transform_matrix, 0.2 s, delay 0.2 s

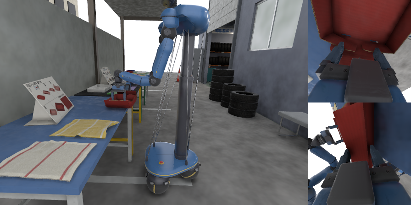R 453 -200 877, 5 90 -42, -2 -42 -91, 62. L 478 110 877, 1 0 -100, -100 4 -1, 92. Base. Camera 195 1505 1232, -2 -97 -26, -100 1 3
right matrix: 0.999 -0.025 0.047 0.453 -0.053 -0.424 0.904 -0.200 -0.002 -0.905 -0.425 0.877; gripper: 0.062
left matrix: -0.036 -0.999 0.011 0.478 -0.999 0.036 0.001 0.110 -0.001 -0.011 -1.000 0.877; gripper: 0.092
base: 0.000 0.000 0.000

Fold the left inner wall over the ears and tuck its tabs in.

right matrix: 0.999 -0.035 0.042 0.455 -0.054 -0.506 0.861 -0.189 -0.009 -0.862 -0.507 0.877
left matrix: -0.038 -0.999 0.003 0.478 -0.999 0.038 -0.004 0.110 0.003 -0.003 -1.000 0.871; gripper: 0.094
